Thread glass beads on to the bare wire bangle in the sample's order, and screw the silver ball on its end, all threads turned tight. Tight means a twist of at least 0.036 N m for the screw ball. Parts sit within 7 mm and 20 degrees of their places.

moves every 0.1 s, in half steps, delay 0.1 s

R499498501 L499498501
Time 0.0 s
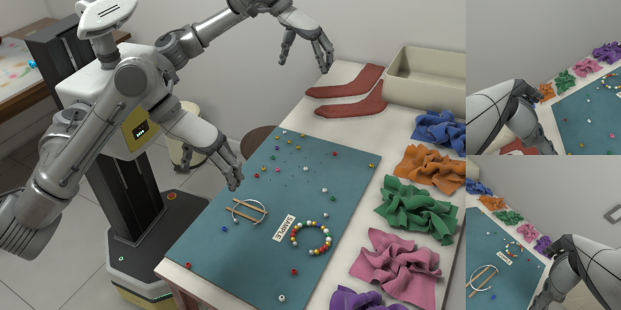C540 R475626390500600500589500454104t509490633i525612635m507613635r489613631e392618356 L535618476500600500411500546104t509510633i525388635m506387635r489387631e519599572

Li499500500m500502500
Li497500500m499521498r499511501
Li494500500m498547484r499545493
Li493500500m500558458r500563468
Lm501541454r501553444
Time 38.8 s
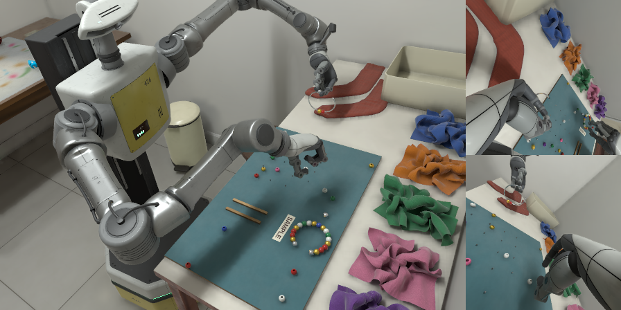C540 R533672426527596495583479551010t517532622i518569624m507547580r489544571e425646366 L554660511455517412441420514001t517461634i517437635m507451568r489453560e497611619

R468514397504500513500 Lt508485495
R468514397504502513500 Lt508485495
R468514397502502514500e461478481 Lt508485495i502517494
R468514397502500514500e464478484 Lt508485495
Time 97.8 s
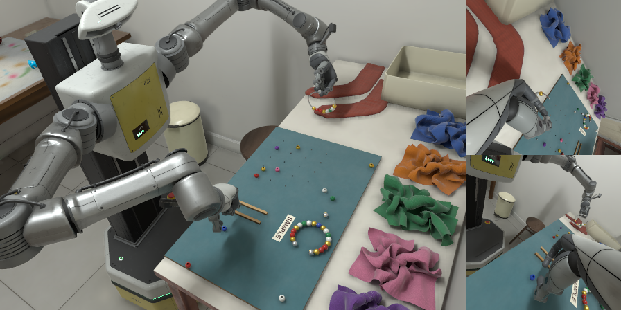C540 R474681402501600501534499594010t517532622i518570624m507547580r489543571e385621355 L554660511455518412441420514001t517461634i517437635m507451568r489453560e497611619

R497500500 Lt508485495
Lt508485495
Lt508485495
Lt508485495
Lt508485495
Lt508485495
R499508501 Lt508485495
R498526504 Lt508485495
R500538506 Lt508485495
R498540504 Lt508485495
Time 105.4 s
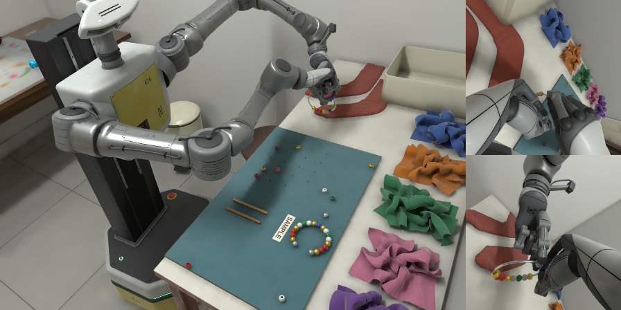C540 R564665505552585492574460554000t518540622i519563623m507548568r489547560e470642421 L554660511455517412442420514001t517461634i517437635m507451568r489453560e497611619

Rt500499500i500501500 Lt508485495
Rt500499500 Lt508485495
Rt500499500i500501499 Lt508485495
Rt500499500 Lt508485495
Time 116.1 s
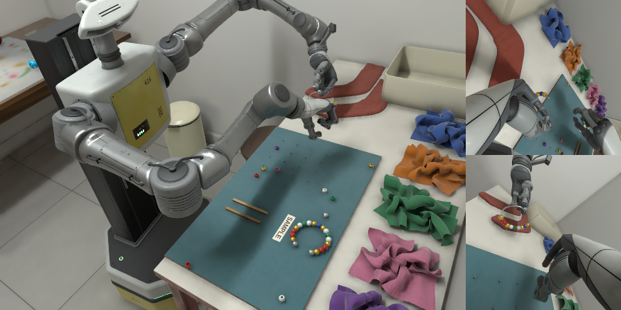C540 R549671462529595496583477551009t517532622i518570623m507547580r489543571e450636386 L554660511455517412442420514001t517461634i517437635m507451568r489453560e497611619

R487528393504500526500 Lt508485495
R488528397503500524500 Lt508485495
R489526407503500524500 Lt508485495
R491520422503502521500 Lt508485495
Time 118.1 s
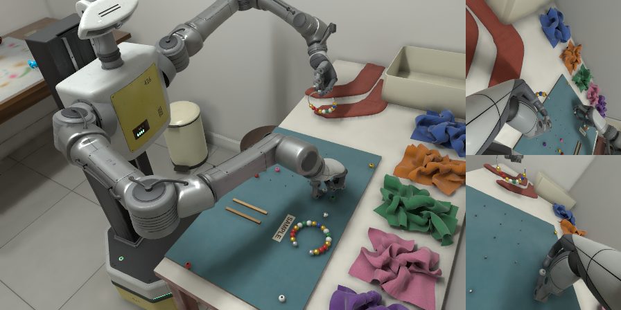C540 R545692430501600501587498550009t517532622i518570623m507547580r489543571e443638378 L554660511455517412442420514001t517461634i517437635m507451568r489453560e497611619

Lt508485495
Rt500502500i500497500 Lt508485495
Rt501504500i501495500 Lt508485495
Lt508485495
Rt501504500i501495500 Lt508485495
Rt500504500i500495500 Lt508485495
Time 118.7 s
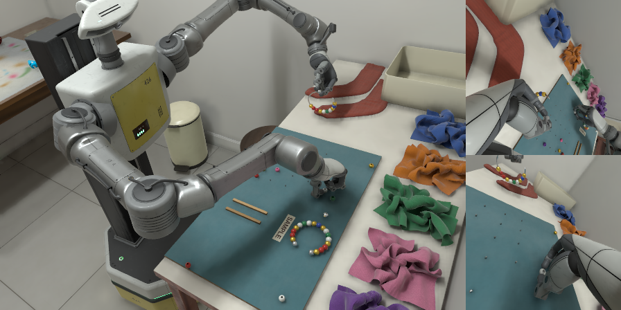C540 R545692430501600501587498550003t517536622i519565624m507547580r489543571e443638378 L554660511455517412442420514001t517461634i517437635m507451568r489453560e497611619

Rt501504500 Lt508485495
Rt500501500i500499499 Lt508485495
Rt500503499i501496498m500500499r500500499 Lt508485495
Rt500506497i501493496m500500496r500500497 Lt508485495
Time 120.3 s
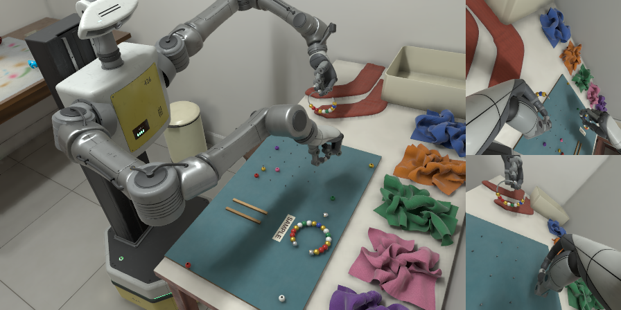C540 R547674449517599497585487550000t518539622i519562623m507548568r489546561e447632383 L554660511455517412442420514001t517461634i517437635m507451568r489453560e497611619

R507468599497498476500t500507497e536514540 Lt508485495
R507470599497500476500t500507498e539518546 Lt508485495
R507472599497500476500t500507498 Lt508485495e504506496
R507470599497498476500t500507498 Lt508485495
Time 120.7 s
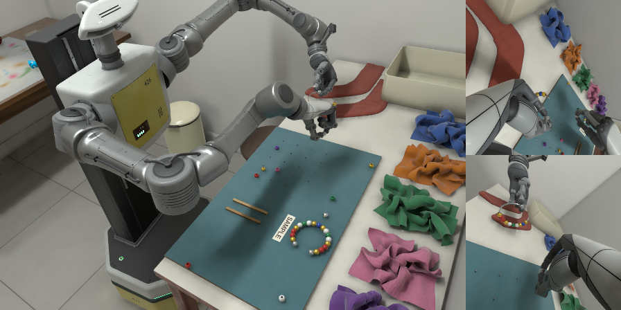C540 R550668470533594494582474551000t518539622i519562623m507548568r489547560e455634392 L554661511455517412442420514001t517461634i517437635m507451568r489453560e497611619

R507470599497498476500t500507498 Lt508485495
R511476595495500477500t500507497 Lt508485495
R519476596495500480500t500507497 Lt508485495
R524482589498500486500t500507497 Lt508485495
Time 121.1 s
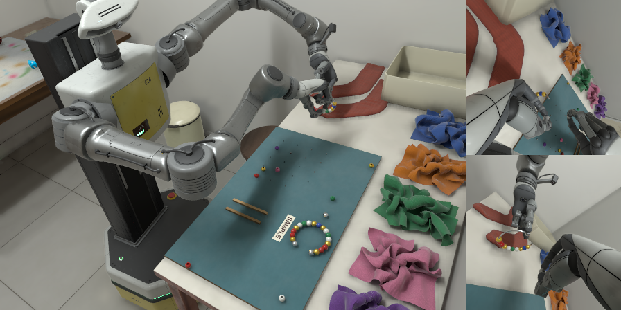C540 R554662490547588492577464553000t518539622i519562623m507548568r489547560e464637406 L554661511455517412442420514001t517461634i517437635m507451568r489453560e497611619

R526488576499500490500t500507498 Lt508485495
R525494561t500507498e524498562 Lt508485495
R522496542t500507498 Lt508485495
R514496525t500507498 Lt508485495
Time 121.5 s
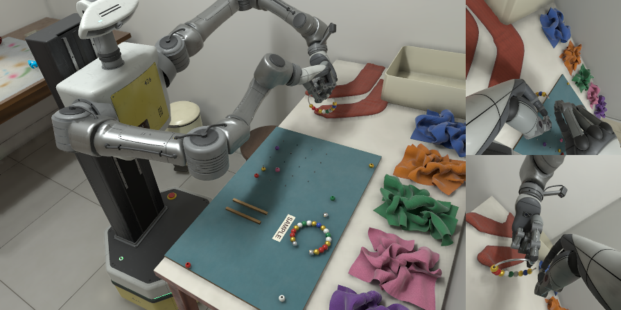C540 R560660504551586491575461553000t518539622i519562623m507548568r489547560e469637419 L554661511455517412442420514001t517461634i517437635m507451568r489453560e497611619

R505498509t500507497 Lt508485495
Rt500507497 Lt508485495
Rt500507497 Lt508485495
Rt499507498 Lt508485495
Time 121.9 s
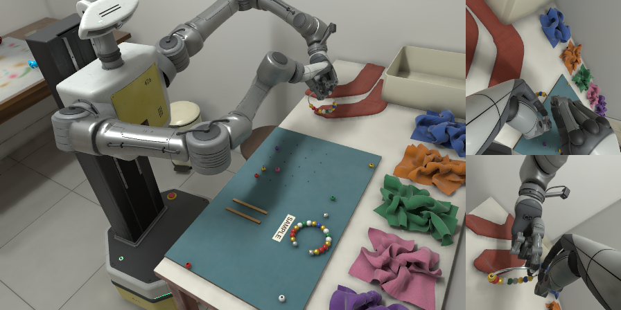C540 R561660505551586491575461553000t518539622i519562623m507548568r489547560e470637421 L554660511455517412441420514001t517461634i517437635m507451568r489453560e497611619

Rt499507498 Lt508485495
R497498500t499507498 Lt508485495
R500504500t499507497 Lt508485495
R504512499500498500500t499507497 Lt508485495
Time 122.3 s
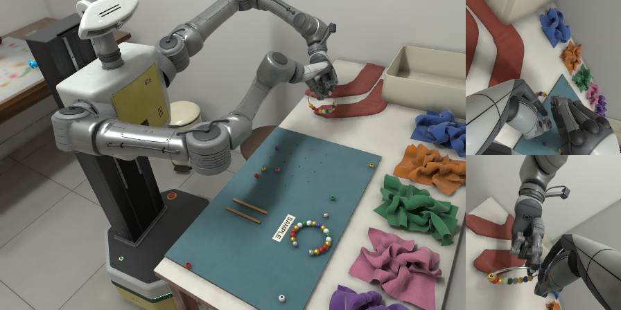C540 R561661505551586491575461553000t518539622i519562623m507548568r489547560e470637421 L554660511455517412441420514001t517461634i517437635m507451568r489453560e497611619

R506516497t499507497 Lt508485495
R506512497t499507498 Lt508485495
R504510499t499507498 Lt508485495
R503508497t499507498 Lt508485495
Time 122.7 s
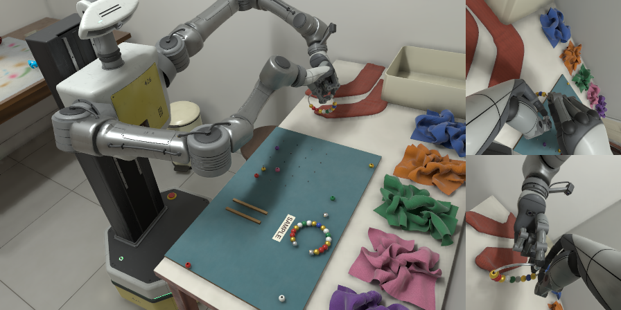C540 R563664505551586491575461554000t518539622i519562623m507548568r489547560e470640421 L554661511455517412442420514001t517461634i517437635m507451568r489453560e497611619

Rt499507497 Lt508485495
R499500499t499507497 Lt508485495
R497498500t499507497 Lt508485495
Rt499507498 Lt508485495
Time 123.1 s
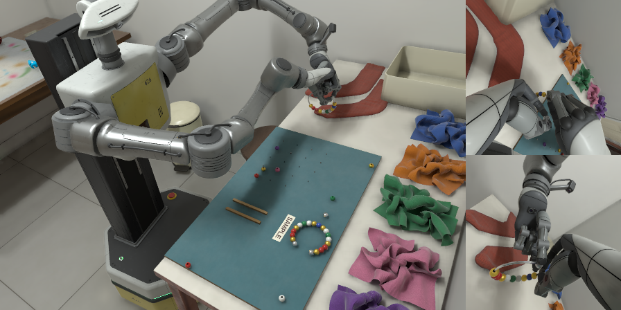C540 R564665505551586492575461554000t518539622i519562623m507548568r489547560e470640421 L554660511455517412442420514001t517461634i517437635m507451568r489453560e497611619

Rt499507498 Lt508485495
Rt499507498 Lt508485495
Rt499507497 Lt508485495
R496496498t499507497 Lt508485495
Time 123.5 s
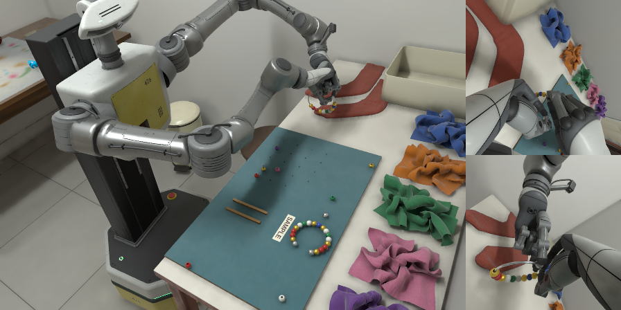C540 R564665505551586492575461554000t518539622i519562623m507548568r489547560e470640422 L554660511455517412442420514001t517461634i517437635m507451568r489453560e497611619

Rt499507497 Lt508485495
Rt499507498 Lt508485495
Rt499507498 Lt508485495
Rt499507498 Lt508485495
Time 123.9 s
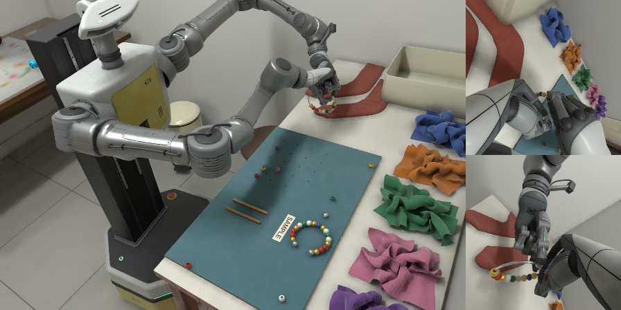C540 R563665505551586492575461554000t518539622i519562623m507548568r489547560e470640421 L554660511455517412442420514001t517461634i517437635m507451568r489453560e497611619

R499500499t499507497 Lt508485495
R501504499500504500500t499507497 Lt508485495
R504508499504504507500t499507497 Lt508485495
R506510497509498519500t499507498 Lt508485495
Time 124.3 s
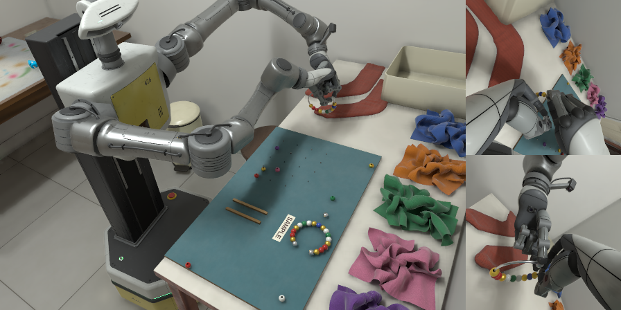C540 R564666505549587491577462552000t518539622i519562623m507548568r489547560e470641422 L554661511455517412442420514001t517461634i517437635m507451568r489453560e497611619

R507508496514494528500t499507498 Lt508485495
R504506496514494528500t499507498 Lt508485495
R503504497512496522500t499507497 Lt508485495
Rt499507497 Lt508485495
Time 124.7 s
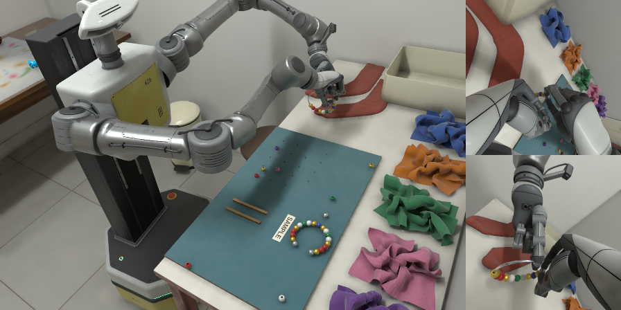C540 R565669505532595502581472552000t518539622i519562623m507548568r489547560e471637423 L554661511455517412442420514001t517461634i517437635m507451568r489453560e497611619

R497498500503500503500t499507497 Lt508485495
Rt499507498 Lt508485495
Rt499507498 Lt508485495
Rt500504499i501496499 Lt508485495
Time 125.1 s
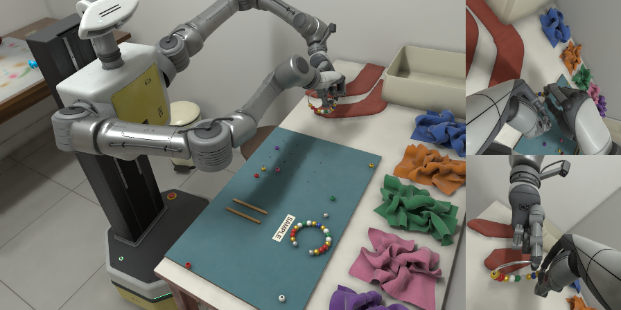C540 R565669505531595503581472551000t518539622i519562623m507548568r489547560e471637423 L554660511455517412442420514001t517461634i517437635m507451568r489453560e497611619

Rt500501500i500499500 Lt508485495
Rt500499500i500501500 Lt508485495
Lt508485495
Rt500499499i500501499 Lt508485495
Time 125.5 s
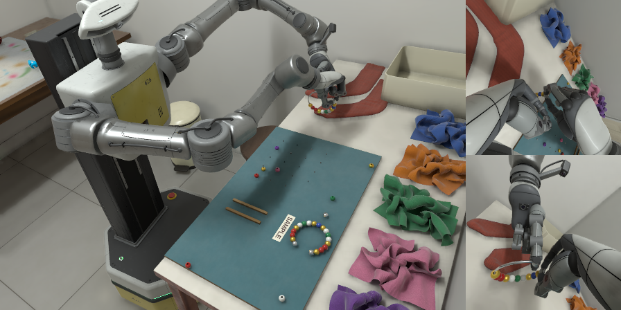C540 R565669505531595503581472551002t517537622i519564624m507548568r489547560e471637423 L554660511455517412442420514001t517461634i517437635m507451568r489453560e497611619

Rt500499499 Lt508485495
Rt499495499i499504499 Lt508485495
Rt499496500 Lt508485495
Rt500498500i500504500m500500501r500499501 Lt508485495
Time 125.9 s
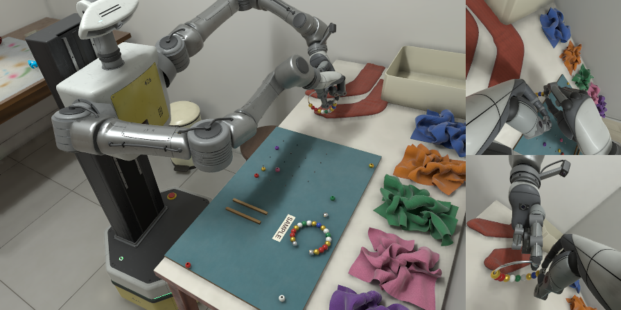C540 R565669505531595503581472551008t517534621i518567623m507548568r489547560e471637423 L554660511455517412442420514001t517461634i517437635m507451568r489453560e497611619

Rt500499501i500502501m500499506r500498505 Lt508485495
R496494498500500497500m500498508r500499506 Lt508485495
R492488500496500493500m500498508r500499506e501492499 Lt508485495
R486480502494502487500m499500506r500499506 Lt508485495e504498496
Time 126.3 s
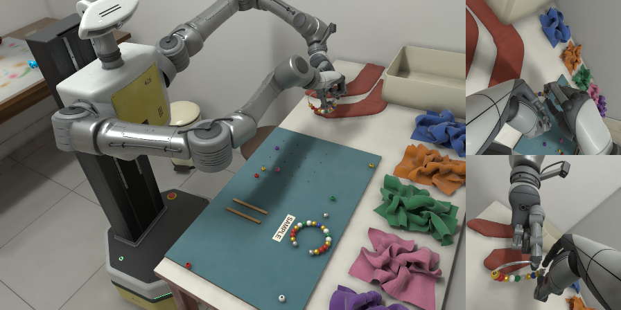C540 R565668505533594502581471552009t517533622i518569624m507546576r489545566e471637423 L554661511455517412442420514001t517461634i517437635m507451568r489453560e497611619

R481472503490504480500m499501504 Lt508485495
R472468493488504478500r500499503 Lt508485495
R460472474487504477500t500499500 Lt508485495
R456480448491504481500m500500501 Lt508485495
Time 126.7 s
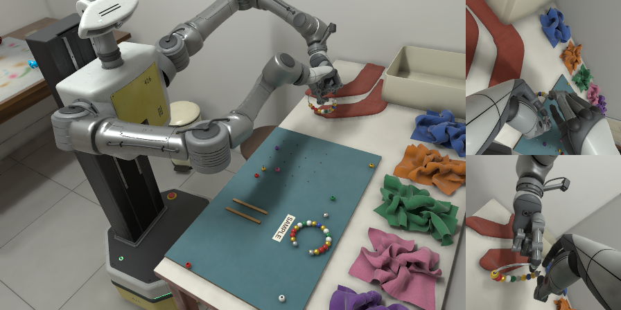C540 R560662503547588493577463552009t517533622i518569624m506547579r489543571e469636418 L554661511455517412442420514001t517461634i517437635m507451568r489453560e497610619

R456498421497502494500 Lt508485495
R464512403501500507500 Lt508485495
R474522394502500514500e459496419 Lt508485495
R485524392502500520500e458484427 Lt508485495
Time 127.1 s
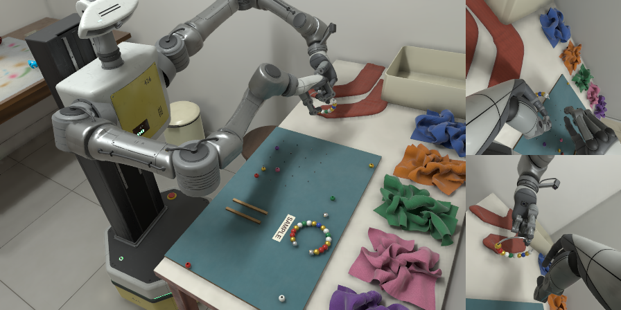C540 R553664484547588492577464552010t517532622i518569624m506547580r489543571e461638401 L554661511455517412442420514001t517461634i517437635m507451568r489453560e497611619

R491526392505500523500e459480434 Lt508485495
R492524393505500523500 Lt508485495
R494526392505500523500 Lt508485495
R494522392505500523500 Lt508485495
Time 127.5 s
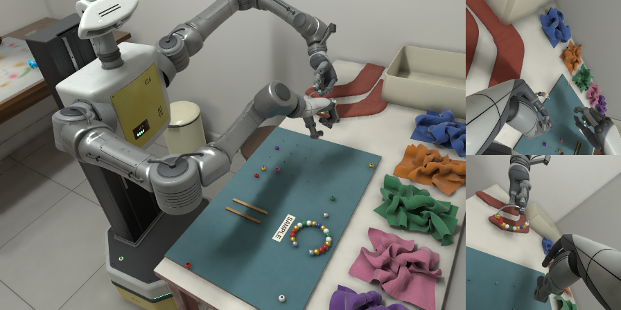C540 R551670462532595495582475551010t517532622i518569624m506547580r489543571e452634388 L554661511455517412442420514001t517461634i517437635m507451568r489453560e497611619

R494524392503502524500 Lt508485495
R494524392503502524500 Lt508485495
R494524395505500523500 Lt508485495
R495524399503500521500 Lt508485495
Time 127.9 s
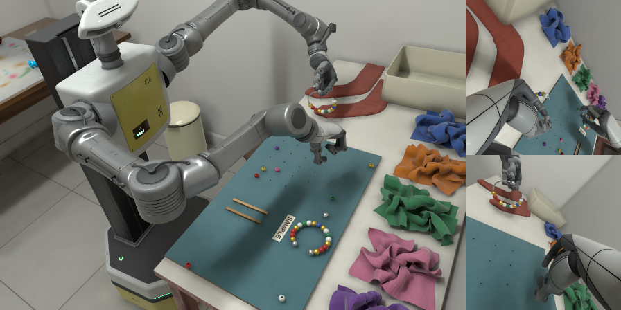C540 R549676440515599498586488550010t517532622i518569624m506547580r489543571e445630381 L554660511455517412442420514001t517461634i517437635m507451568r489453560e497611619

R495522408503500519500 Lt508485495
R495518426503500516500e497494497 Lt508485495
R496514442502500514500e503496503 Lt508485495
R496506460501500510500 Lt508485495
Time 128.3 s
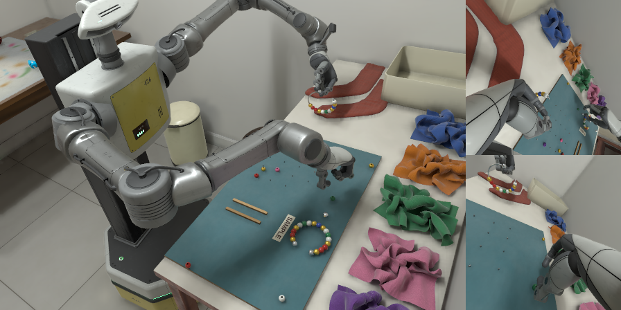C540 R548680424503600501586497550010t517532622i518569624m506547580r489543571e443629379 L554661511455517412441420514001t517461634i517437635m507451568r489453560e497611619

R497502481 Lt508485495
Lt508485495
Lt508485495
Lt508485495
R497508500 Lt508485495
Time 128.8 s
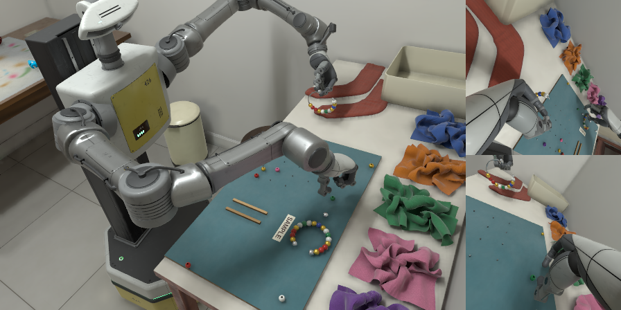C540 R548681421501600501586498550010t517532622i518569624m506547580r489543571e443629379 L554660511455517412441420514001t517461634i517437635m507451568r489453560e497611619

R497526500 Lt508485495
R499540501 Lt508485495
R499540501 Lt508485495
R496534501 Lt508485495
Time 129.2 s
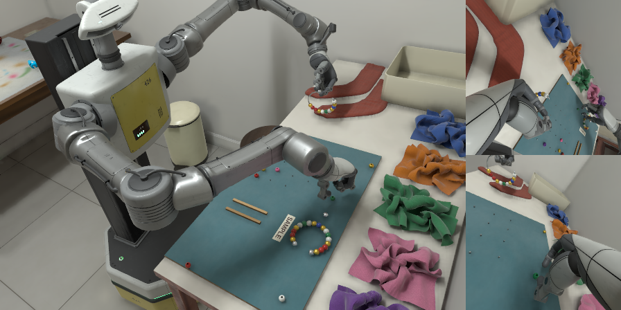C540 R548687421501600501586499550010t517532622i518569624m506547580r489543571e443633379 L554661511455517412442420514001t517461634i517437635m507451568r489453560e497611619

R496526501 Lt508485495
R497518500 Lt508485495
R497508500 Lt508485495
Lt508485495
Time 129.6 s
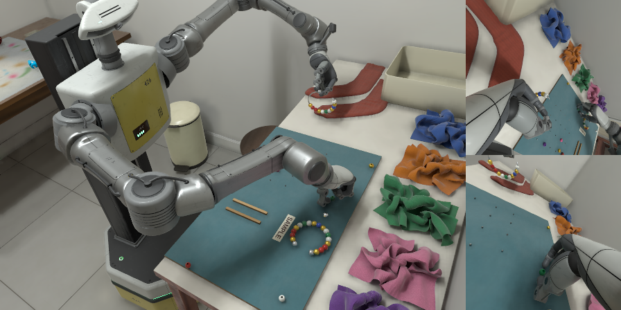C540 R548692422501600501586498550010t517532622i518569624m506547580r489543571e443636379 L554660511455517412441420514001t517461634i517437635m507451568r489453560e497611619

Lt508485495
Ri499500500 Lt508485495
Rt501503500i500497500 Lt508485495
Rt501505500i500495500 Lt508485495
Lt508485495
Rt501505500i501495500 Lt508485495
